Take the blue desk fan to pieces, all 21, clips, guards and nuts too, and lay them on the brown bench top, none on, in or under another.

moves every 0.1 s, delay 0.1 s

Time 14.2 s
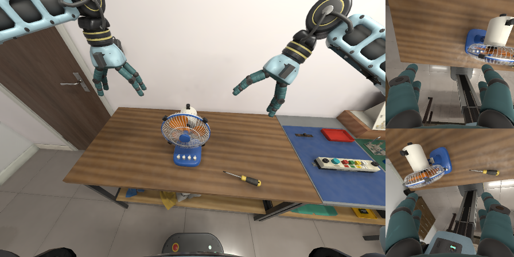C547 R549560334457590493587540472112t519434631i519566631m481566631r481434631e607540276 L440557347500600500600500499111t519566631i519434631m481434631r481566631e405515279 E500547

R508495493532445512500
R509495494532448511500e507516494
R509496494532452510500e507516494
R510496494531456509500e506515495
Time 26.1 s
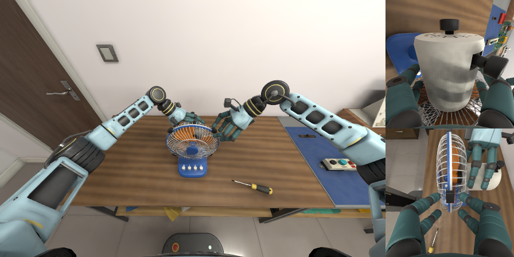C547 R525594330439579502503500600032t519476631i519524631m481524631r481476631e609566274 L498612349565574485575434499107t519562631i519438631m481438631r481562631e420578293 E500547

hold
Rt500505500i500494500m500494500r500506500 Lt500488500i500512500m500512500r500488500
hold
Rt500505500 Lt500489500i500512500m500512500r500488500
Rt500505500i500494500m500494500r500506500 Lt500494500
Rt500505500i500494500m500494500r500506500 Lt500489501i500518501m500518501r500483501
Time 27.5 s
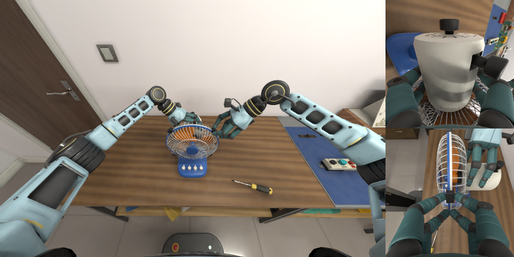C547 R525593330439579502503500600013t519486631i519515632m481507632r481493632e609566274 L498612349565575484575434499081t519547631i519450631m481450631r481548632e421578294 E500547

Rt500537471i500450451m500455451r500544451
Rt500536472m500457453r500543453
R501497499t500535474r500543454 L499501499
R502496499 L499502499
R504494499
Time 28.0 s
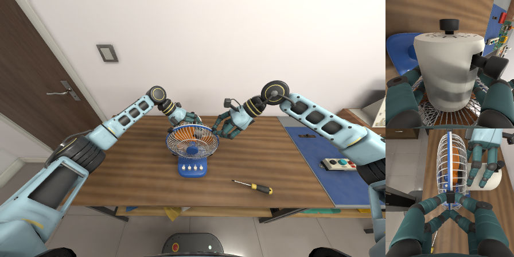C547 R525594330439579502503500600007t519490630i519513631m481504630r481496630e609566274 L498612349565575484575434499081t519547631i519450631m481450631r481548632e421578294 E500547

R506492499e502494499
R507492499
R506494499
hold
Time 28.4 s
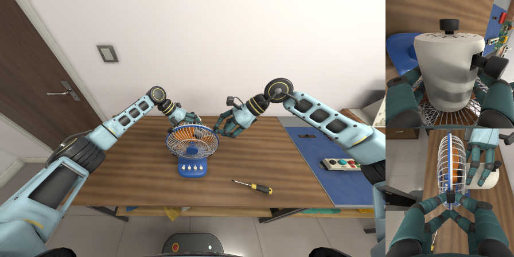C547 R527592330439579502503500600007t519490630i519513631m481504630r481496630e610565273 L498613349565575484575434499081t519547631i519450631m481450631r481548632e421578294 E500547

hold
hold
hold
R507490500
R515484499500499499500
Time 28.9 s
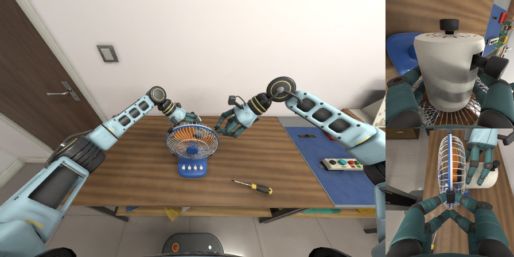C547 R527591330439579502503500600007t519490630i519513631m481504630r481496630e610565273 L498613349565575484575434499081t519547631i519450631m481451631r481548632e421578294 E500547

R525498498501499495500
R530522497501498490500
R534546497502497486500
R536560497502496484500
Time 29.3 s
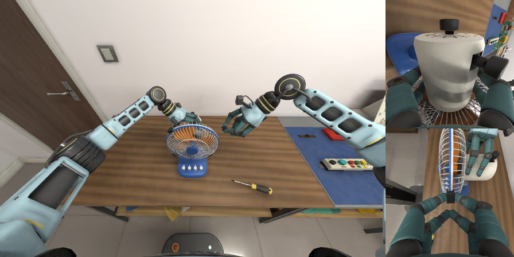C547 R536593329444583502501499600007t519490630i519513631m481504630r481496630e612563270 L498612349565575484575434499081t519547631i519450631m481450631r481548632e421578294 E500547

R534566497502495482500
R531568498502495481500
R523570500502495481500
R517571502502495481500
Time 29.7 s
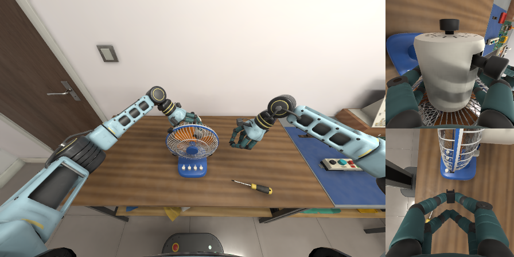C547 R548615329461592501495497600007t519490630i519513631m481504630r481496630e614566267 L498612349565575484575434499081t519547631i519450631m481450631r481548632e421578294 E500547

R508573504502495480500
R501575505501495479500e476521522
R495576507501495479500
R492574508501495480500
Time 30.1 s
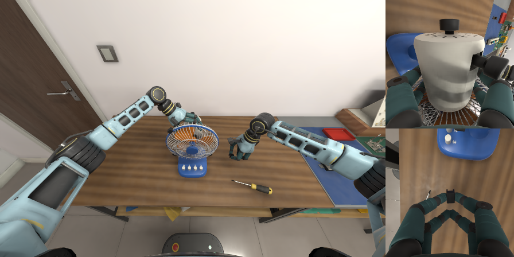C547 R551640330483599500489498599007t519490630i519513631m481504630r481496630e609573270 L498612349565575484575434499081t519547631i519450631m481450631r481548632e421578294 E500547

R493567506501496485500
R494556504502498490500
R496540501
R497524500
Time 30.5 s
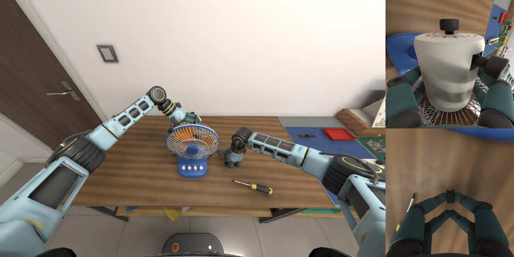C547 R550662332499600499484501599007t519490630i519513631m481504630r481496630e599581278 L498612349565575484575434499081t519547631i519450631m481451631r481548632e421578294 E500547

R498512500
R499504500
R499500500500500500500
Rt500534476i500450450
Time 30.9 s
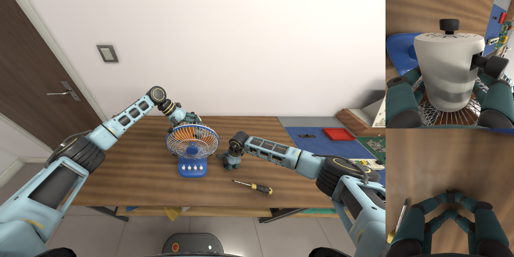C547 R550666332500600500485500599007t519490630i519513631m481504630r481496630e596583278 L498612349565575484575434499081t519547631i519450631m481451631r481548632e421578294 E500547

hold
hold
hold
Rt500527483i500457466m500463468r500536468
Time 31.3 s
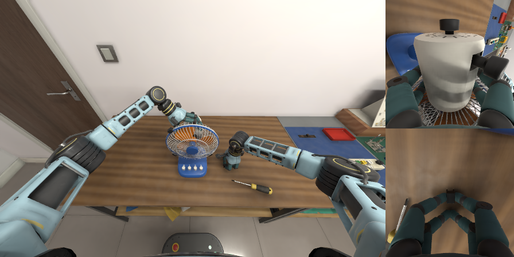C547 R550666332500600500485500599007t519490630i519513631m481504630r481496630e596583278 L498612349565575484575434499081t519547631i519450631m481451631r481548632e421578294 E500547

R500498500t500510496i500482492m500485492r500515492
Rt500499500i500501500m500501500r500499500
R500495499t500497500i500503500m500503500r500497500
R499484499t500495500i500505500m500505500r500496500
R498473499500500502500t500486500i500512499m500515500r500485500
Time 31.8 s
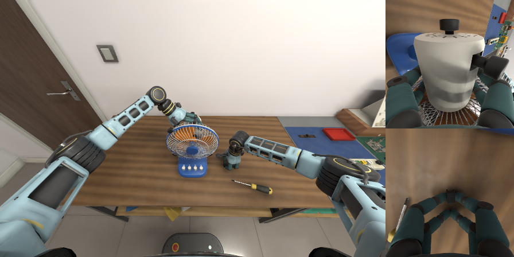C547 R550666333500600500485500599012t519487631i519516632m481507630r481493630e596583278 L498612349565575484575434499081t519547631i519450631m481451631r481548632e421578294 E500547

R495469498500502510500i500510499m500515500r500485500
R491471497500503519500t500493500i500505499r500487500
R487475497499505526500m500506501r500493501
R484476496499505530500i500499500
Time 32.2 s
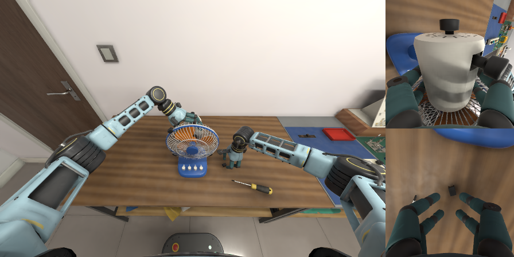C547 R548657332491600501486498599034t519475631i519525631m481521630r481479630e601580276 L498612349565575484575434499081t519547631i519450631m481451631r481548632e421578294 E500547

R481477496498506532500
R480476497498506533500m500501500
R479476497497506534500
R479475497497505534500
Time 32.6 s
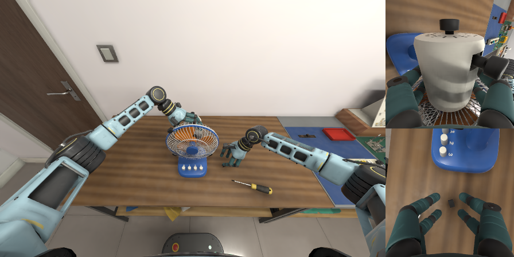C547 R542649331458591501494496600033t519475631i519524631m481523631r481476631e607580269 L498612349565575484575434499081t519547631i519450631m481450631r481548632e421578294 E500547

R479476496496505534500
R480477497496505532500
R485484498497503523500
hold
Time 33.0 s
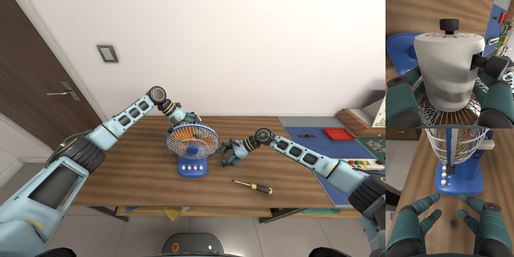C547 R534640330427569501500499600033t519475631i519524631m481524631r481476631e609583264 L498612349565575484575434499081t519547631i519450631m481450631r481548632e421578294 E500547

hold
R498499499
hold
hold
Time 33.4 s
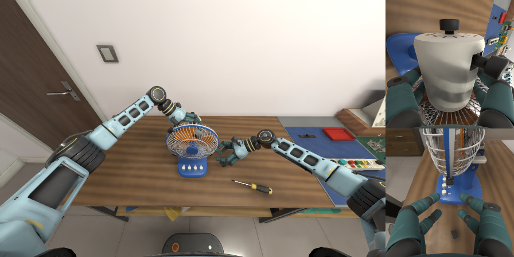C547 R532638330420560501502500600033t519475631i519524631m481524631r481476631e609584263 L498612349565575484575434499081t519547631i519450631m481450631r481548632e421578294 E500547

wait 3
R487499499
R475498500500501500500
R473497500
R480498500
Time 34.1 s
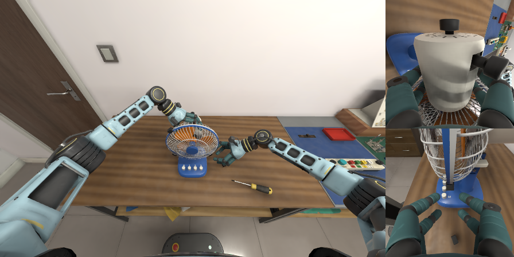C547 R528638330420560502502500600033t519475631i519524631m481524631r481476631e608585264 L498612349565575484575434499081t519547631i519450631m481450631r481548632e421578294 E500547

R489499499
R495499499
hold
hold
